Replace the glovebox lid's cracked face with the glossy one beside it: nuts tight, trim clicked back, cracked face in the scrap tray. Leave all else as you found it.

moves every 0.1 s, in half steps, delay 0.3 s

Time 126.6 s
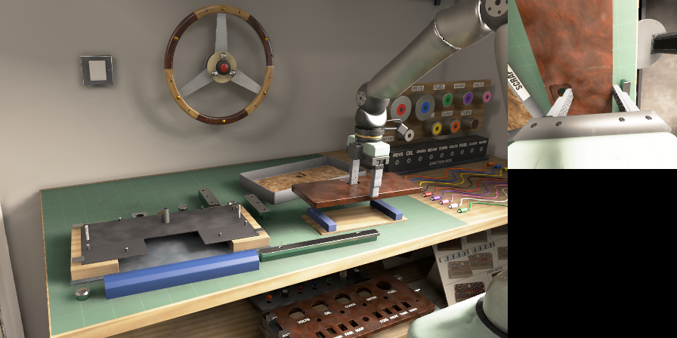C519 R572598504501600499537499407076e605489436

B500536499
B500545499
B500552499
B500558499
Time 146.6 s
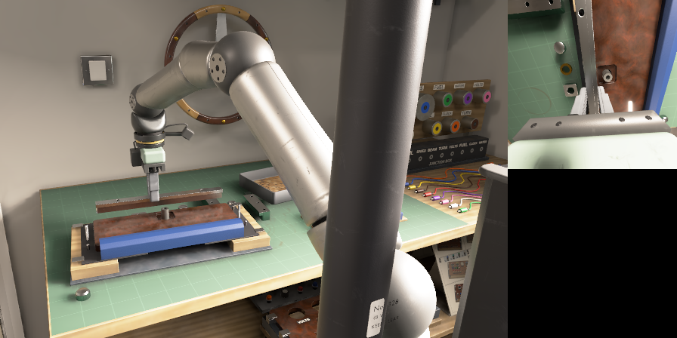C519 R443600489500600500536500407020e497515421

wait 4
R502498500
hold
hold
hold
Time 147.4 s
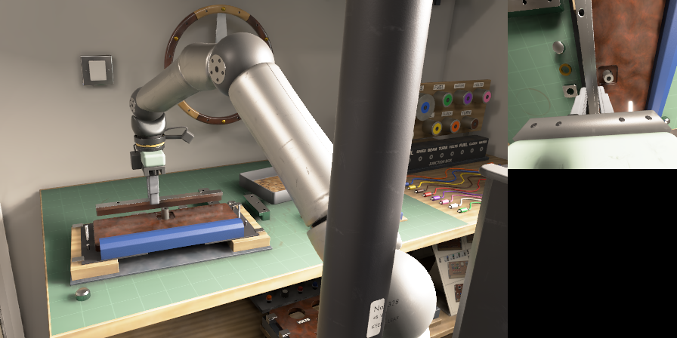C519 R443602489500600500536500407020e497515421

R500504500
R498510500
R498516500
R500518500
R500516500
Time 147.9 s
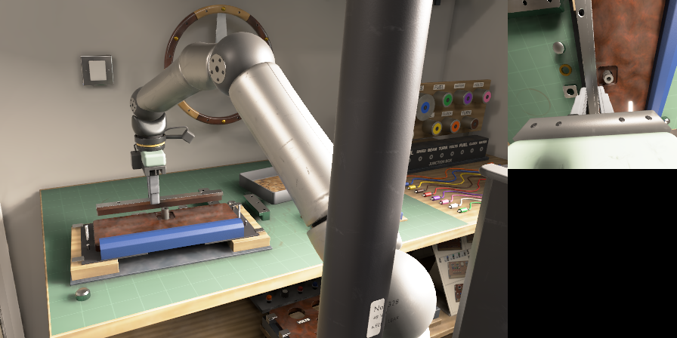C519 R444602489500600500536500407020e497515422

R500512500
hold
hold
hold
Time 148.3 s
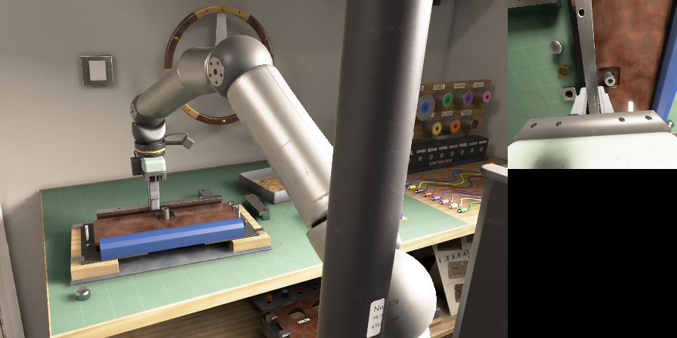C519 R443606489500600500536500407020e496516422

R500506500
R500512500
R500514500
R500518500
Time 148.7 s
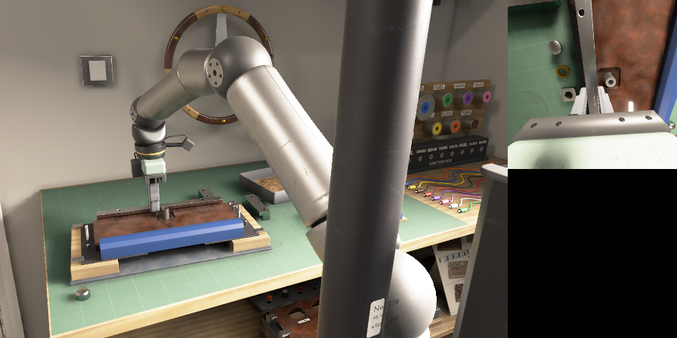C519 R443607489500600500536500407020e496517422

R500524500
R500528500
R500528500
hold
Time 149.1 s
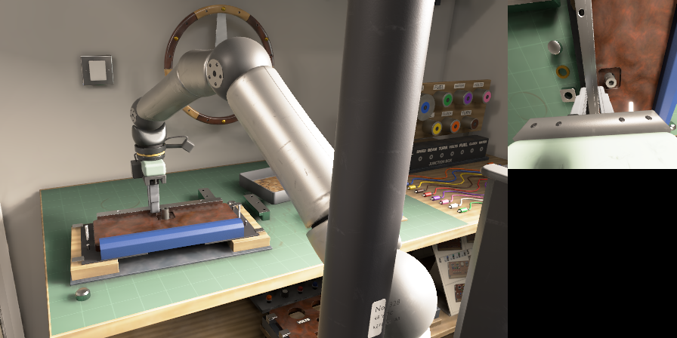C519 R443607489500600500536500407020e495517423

hold
R500520500
R500512500
R500506500
R500502500
R500500500
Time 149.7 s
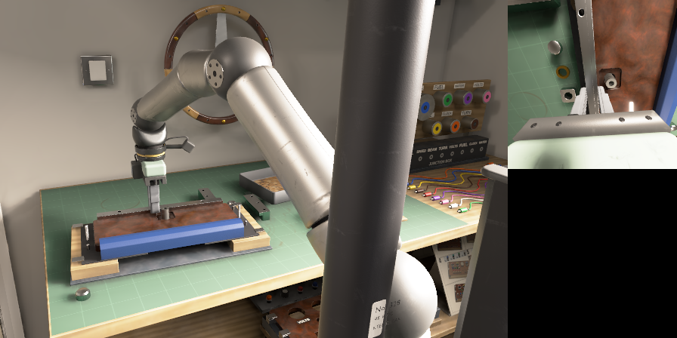C519 R443607489500600501536501407020e496517423

R500498500498500500511
hold
hold
hold
R500498500
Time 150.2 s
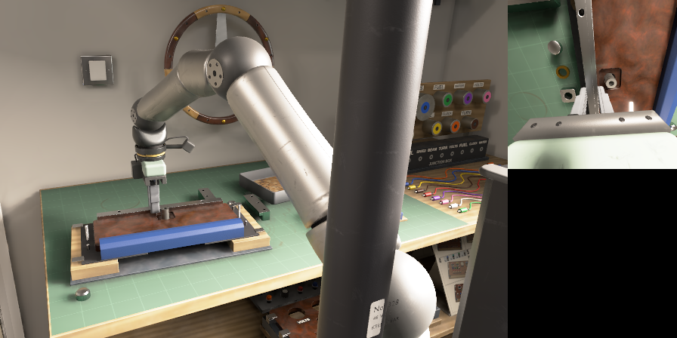C519 R443607489500600500536500407026e496517422

R500486500
R504472501500498500513
R523468509500494500500
R544472522500488500500
R566480533500478500500
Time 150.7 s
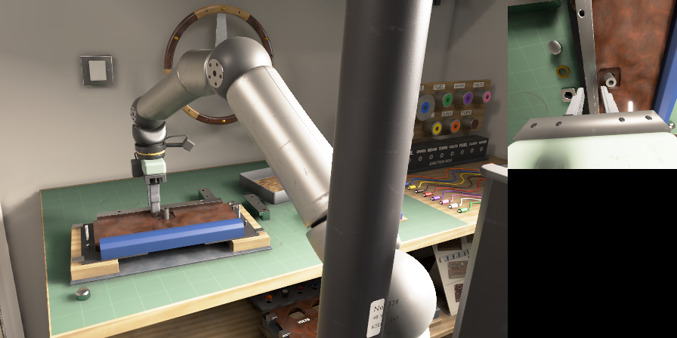C519 R443606489500600500536500407031e496517422

R583488539500466500500
R591494541500452500500
R593500544500438500500
R592504545500424500500
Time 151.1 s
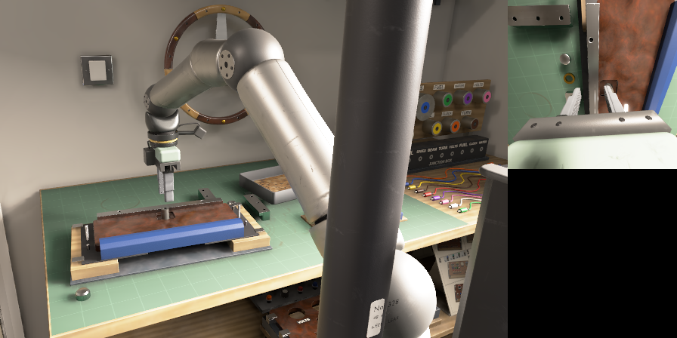C519 R452600494500600500546500411044e502513423

R592506545500416500500
R593510544500412500500
R591514541500412500500
R591520541500420500500
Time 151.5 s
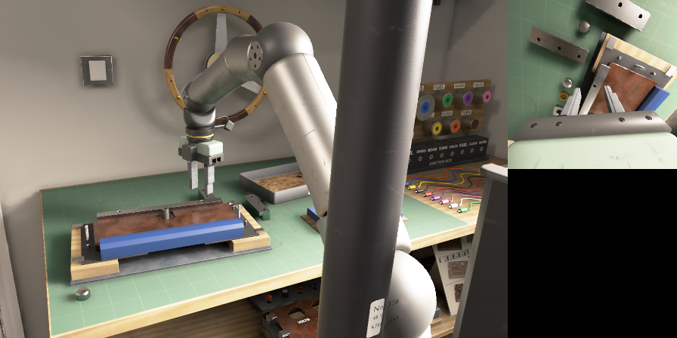C519 R473600503500600500581500441044e513511428

R585528540500432500500
R570534534500446500500
R550536526502460500500
R527532514502472498500e523514517
